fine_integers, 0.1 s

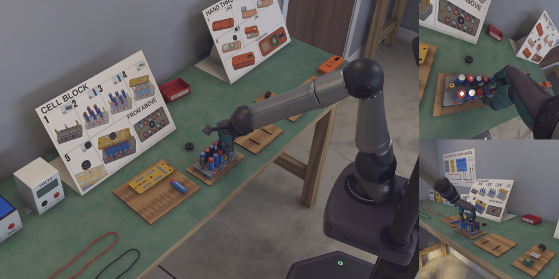R 514 57 71, 0 0 -100, 69 -72 0, 11, tips 15 28 124, 15 65 125, 6 44 74, -10 40 66, -21 39 59. Base. Camera 24 1193 1235, 32 -67 -68, -89 -45 2
51399,5729,7101,29130,11723,-19,1145,1498,2805,12444,1521,6536,12499,629,4365,7410,-969,4019,6631,-2127,3922,5950,0,0,0

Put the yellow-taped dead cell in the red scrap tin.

51316,5730,6910,29138,11717,2,476,1498,3405,12444,1521,6236,12499,621,4322,7453,-970,4021,6646,-2114,3927,6002,4,0,0
